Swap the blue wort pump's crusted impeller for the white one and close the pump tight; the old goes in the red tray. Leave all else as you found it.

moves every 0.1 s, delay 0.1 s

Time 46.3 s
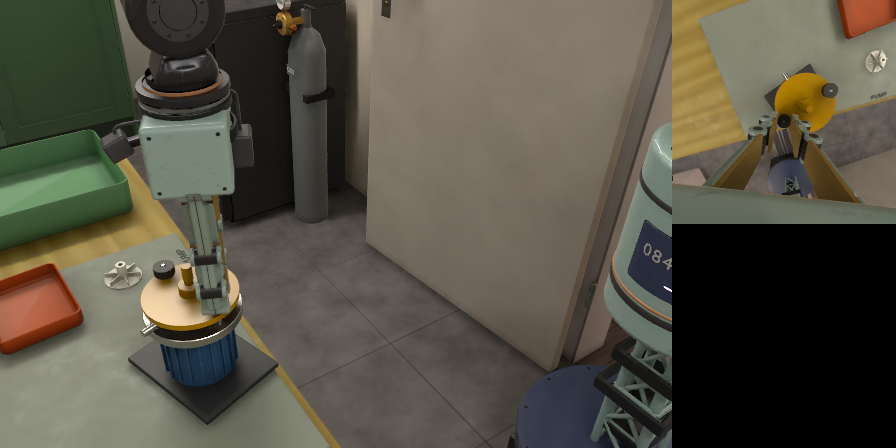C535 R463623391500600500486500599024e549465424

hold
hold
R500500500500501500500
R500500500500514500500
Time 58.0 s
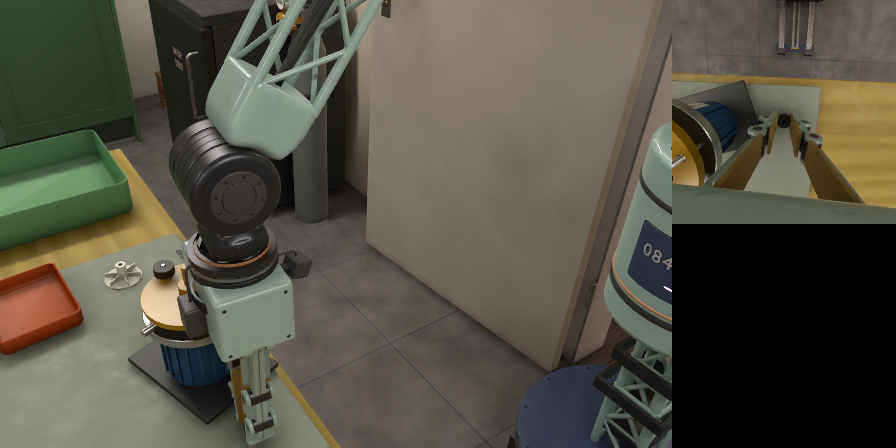C535 R474658372500600500545500411025e541482407

hold
hold
hold
R499494500500501500500
R499484500500503500500
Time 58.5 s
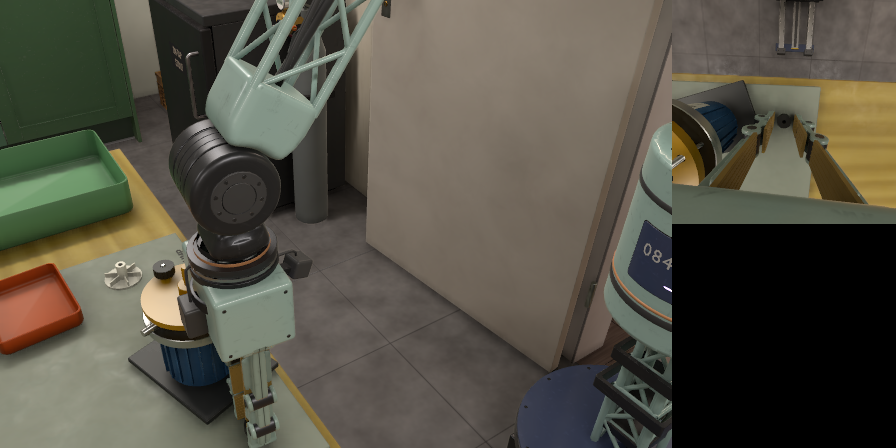C535 R474658372500600500545500411038e541482407

R499472501500511500500
R499464502501523500500
R498462504501533500495
R495463505500539500500
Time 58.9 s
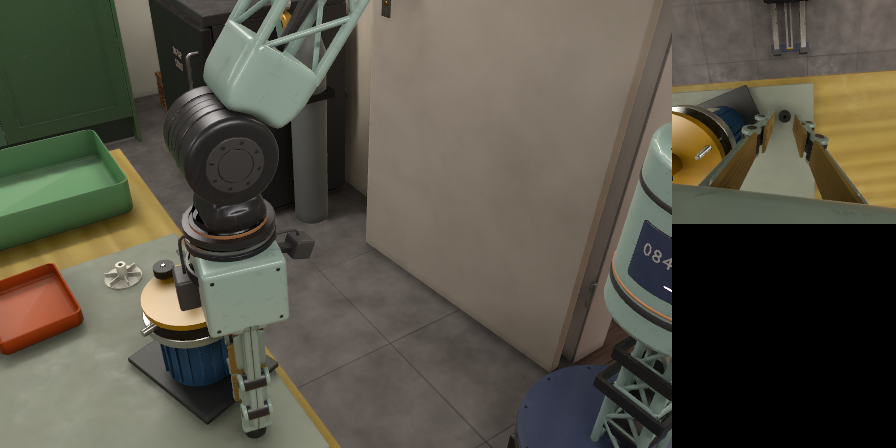C535 R474648373500600500530500405038e545476409

R493465507500541500500
R492468509500541499500
R491471510500541499500
R489472512500542499500
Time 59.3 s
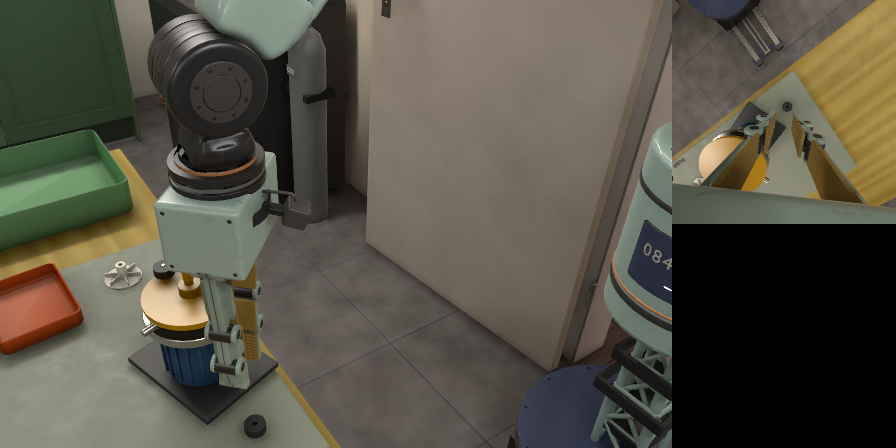C535 R471633375500600500473500404033e550469414

R489474513501542500500
R488476514501542500500
R487478516500542500500
R485479518500542500500
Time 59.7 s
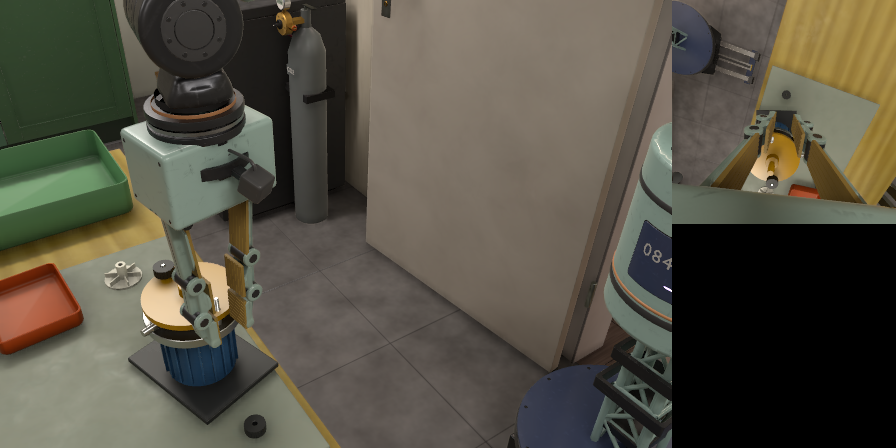C535 R467622380500600500423500437033e552464419

R484482518500542500500
R483483518501543500500
R481485521501543500500
R480486523500543500500
